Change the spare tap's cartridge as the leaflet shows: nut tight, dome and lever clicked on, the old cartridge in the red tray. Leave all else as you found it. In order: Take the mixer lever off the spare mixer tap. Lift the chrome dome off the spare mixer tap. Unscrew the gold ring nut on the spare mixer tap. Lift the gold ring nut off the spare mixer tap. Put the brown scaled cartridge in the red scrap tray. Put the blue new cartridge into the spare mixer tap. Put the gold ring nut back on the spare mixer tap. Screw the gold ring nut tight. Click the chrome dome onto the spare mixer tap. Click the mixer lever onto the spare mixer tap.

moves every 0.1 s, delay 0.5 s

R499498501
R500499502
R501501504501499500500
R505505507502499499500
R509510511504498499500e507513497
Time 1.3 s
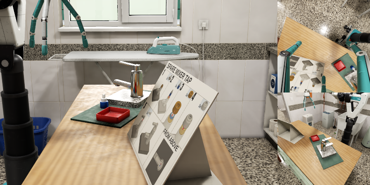C516 R441542511500600500504500600175t500404700i583548700m417548700e351484502

R515516516507496499500e512519496
R520520523509495498500e518527495
R526524530511493498500
R532527538512491498500
R537528546513489498500
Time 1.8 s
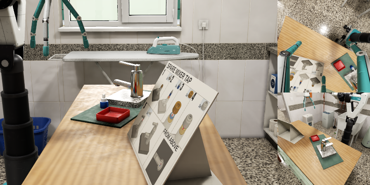C516 R442543512500600501503499600175t500404700i583548700m417548700e351485502

R543529555513487497500e546536500
R547527564513485497500e552535504
R550523573513483497500e558530508
R551519582512481497500e564527513
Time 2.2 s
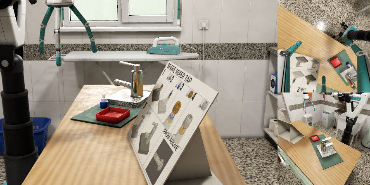C516 R449549519501599511497489599175t500404700i583548700m417548700e357492501

R552514589510480497500e571521519
R550509595508478496500e575515525
R547504599505477496500e576505530
R542499602503476496500e577496536
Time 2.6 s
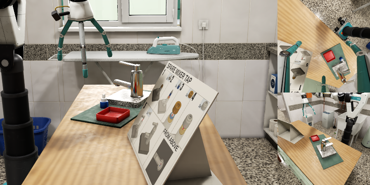C516 R462559537501597525483476595175t500404700i583548700m417548700e370504501

R537495602500476495500e574488540
R531492599498476495500e571481545
R526490594496476494500e566474549
R521488588493477494500e561467552
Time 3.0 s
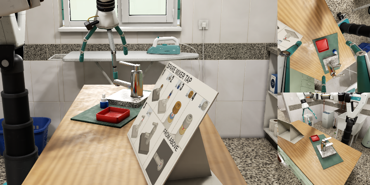C516 R478563564496594535462466586175t500404700i583548700m417548700e392512506

R517488581491479494500
R513489573490480493500e547459554
R510489564489482493500e538456552
R509488555488484492500e530451550
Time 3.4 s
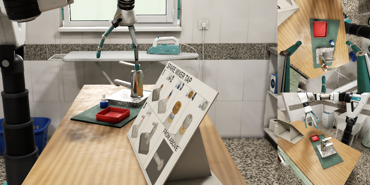C516 R489563595491594534440468573175t500404700i583548700m417548700e417509519

R507490546488486493500e524459547
R507490538489488493500e518463543
R506491530490490494500e513468537
R505492524491491494500e509472532
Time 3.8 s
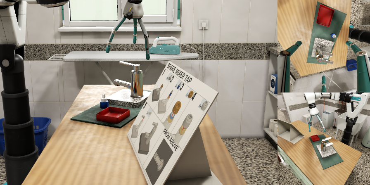C516 R495560620490597523422478559175t500404700i583548700m417548700e436500536

R503494518492493495500e506478525
R502495513494495496500e504484519
R501497509e502489512
Re501495506
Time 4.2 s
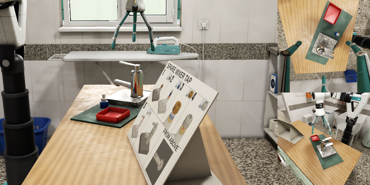C516 R497557633495599510413491548175t500404700i583548700m417548700e444485552

hold
hold
R499498501
hold
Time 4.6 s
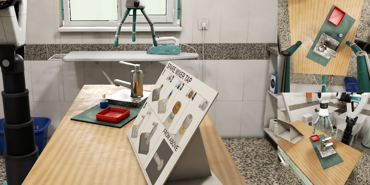C516 R499555638499600501409499542175t500404700i583548700m417548700e447477561

hold
R498497502
hold
hold
R498498502
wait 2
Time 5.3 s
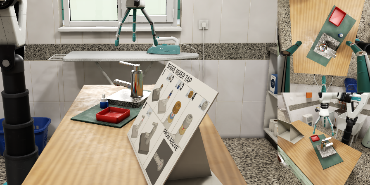C516 R499555638500600500409500542175t500404700i583548700m417548700e447476563

R501514504t500505500i496498500m504498500
R503530506t500510500i491495500m509495500
R503544506t500512500i490494500m510494500
R502547505t500511500i491495500m509494500
R500540503t500511500i491495500m509495500e505520501
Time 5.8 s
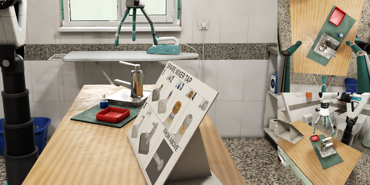C516 R499555639500600500409500542175t500404700i583548700m417548700e447475563

R498530502t500511500i491495500m510495500
R498517501t500511500i491495500m510495500
Rt500511500i491494500m510494500
R499502501t500511500i490494500m509494500
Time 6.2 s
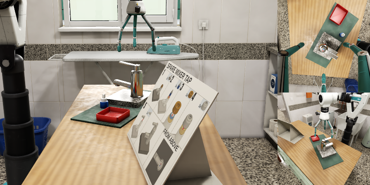C516 R500564640500600500409499542155t500416700i573542700m427542700e449479564

Rt500511500i490494500m510494500
Rt500511500i490495500m510494500
Rt500511500i490495500m510494500
Rt500512500i490494500m510494500
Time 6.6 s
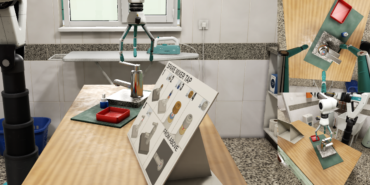C516 R500573640500600500409499542127t500431700i561535700m440535700e450485565

Rt500512500i490494500m510494500
Rt500512500i490494500m510494500
Rt500512500i489494500m511494500
Rt500505500i489494500m511494500
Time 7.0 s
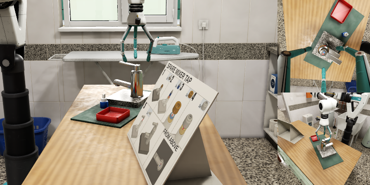C516 R500574640500600500409500542097t500446700i548528700m453527700e450485565

Rt500506500i495497500m505497500
Ri496497500m504498500
Rt500510498i490494497m510494497
R499504501t500503499i496498499m504498499
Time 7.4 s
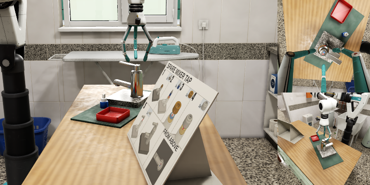C516 R500574640500600500409500542066t500462700i535520700m465520700e450485565

R500516501t500499500i501501500m498501500
R500525501t500496501
R500527501m497502501
R500520501
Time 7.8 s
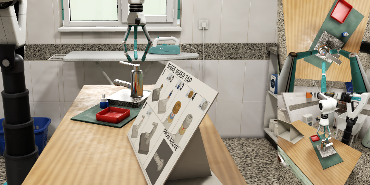C516 R500574640500600500409500542048t500470700i527515700m474515700e450485565

R499512501
hold
hold
hold
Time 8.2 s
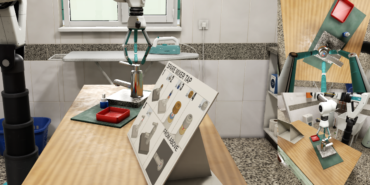C516 R500578640500600500409499542045t500471699i525515699m475514699e450487565

hold
hold
Rt500502500i499499500m502499500
Rt500505500i497498500m505497500
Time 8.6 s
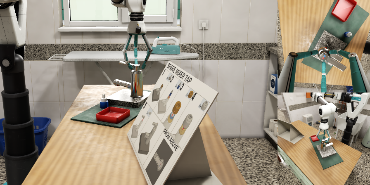C516 R501583640500600500409500542046t500471699i525515699m474515700e451490565

Rt500505500
Rt500505500i497498500m504497500
Rt500505500i497498500m504497500
Rt500505500i497498501m505498500
Rt500505500i497498501m505498500
Rt500499500i496498500m500500499
Rt500501499i498499499m502499499
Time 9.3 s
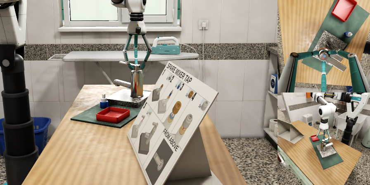C516 R501583640500600500409500542038t500475699i523513699m478512700e451490565

Rt500516495i482490493m519489493
Rt500529489i467481485m535480484
Rt500531487i464479482m538478481
R498495501t500531487i463479481m538478480
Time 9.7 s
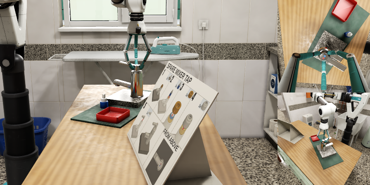C516 R501583640500600500409500542030t500480700i520511700m482511700e451490565

R498488501t500533486i459476478m542475477
R498479501t500534484i454475473m546475473
R497474497499500499500t500525490i460479479m540480479e496484496
R497471490t500520493i464481483m536485483
R493477473498500498500t500511497i462483482m538488482
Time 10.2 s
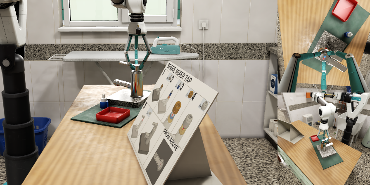C516 R501584640500600500409499542022t500484698i516509699m485509699e451491565

R489489455498500496500t500509498i456483477m544490478
R486508443497500495500t500512495i451482472m549489473
R486526441497500494500t500515493i446480467m554487468e475510450
R487543448497500494500t500514494i445479467m555488468e479518459
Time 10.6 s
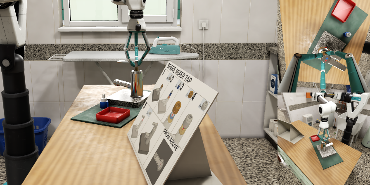C516 R501579640500600500409500542012t500495693i516506698m486503698e450488564

R488554457497500494500t500512494i445480466e483525467
R489561464497500494500t500511495i447481468m556489468e486531473
R490563467497500494500e487532477
R491563472497500495500t500509496i446482468m555491468e490533482
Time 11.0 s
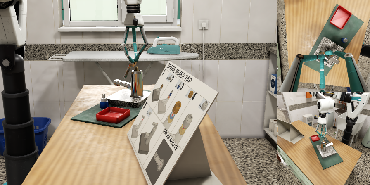C516 R499575629504600498409504542008t500500693i516504698m486500697e446485554

R492561478498500496500t500508497m555492469e493533489
R494555486499500497500e497531495
R497549493499500498500t500506499i446483469m555494470e499527499
R497540497t500505499m556495469
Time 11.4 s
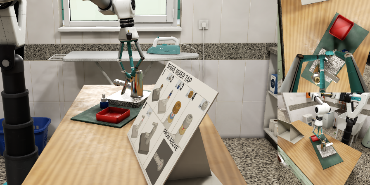C516 R496590613510599495410511541008t500501692i516504698m487500697e440491543

R498528500i446484468
R499515501t500522489i459478475m544480474
R499507501500500499500
Rt500486508i505505505m497507505
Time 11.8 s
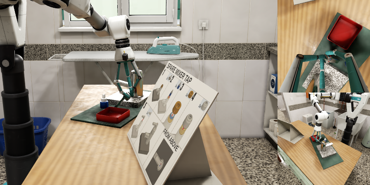C516 R494609605515599493410516541008t500501692i516504698m487500697e438501539

R499500501t500480513i507507507m490516510
Rt500477516i512508510m483519516
R499499501t500490505i492499498m502505502
R499489501t500491502i490498496m505503499
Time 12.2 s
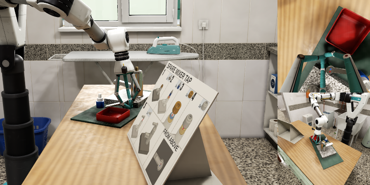C516 R494620604515599492410517541000t500504692i506502695m493499695e438507540

R499475501t500478504i503506498m491511501
R500457504500502500500t500468505i517515500m478523503
R501443509501504501500t500466506i519517501m475526504
R503436517502508503500t500478502m485516501e502467503
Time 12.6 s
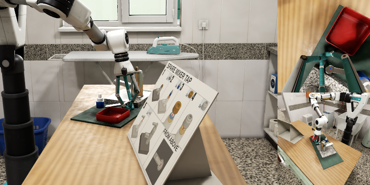C516 R494620604516598493411518541004t500508695i508501700m497492697e438508540

R505434526504511504500e506466510
R506434532504514505500t500497500i502501500
R507435535504515505500
R507438540504516506500
